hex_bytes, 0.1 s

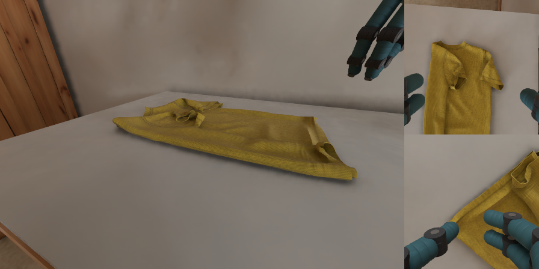R 270 18 282, -16 99 8, -85 -10 -51, 25, tips 0 -22 145, 12 20 146, -12 20 146. L 4 -190 397, -35 92 16, 39 -1 92, 100, tips 0 60 146, 12 -57 147, -12 -57 147. Base. Head 24 26. Camera 947, 0 44 90, 100 0 0

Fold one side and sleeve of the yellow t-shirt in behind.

81782380B82C817862CD780080080080081A7FC80081A7FC7F27DC8677FD7D57F35138007F080280082980180081C801800800800800800
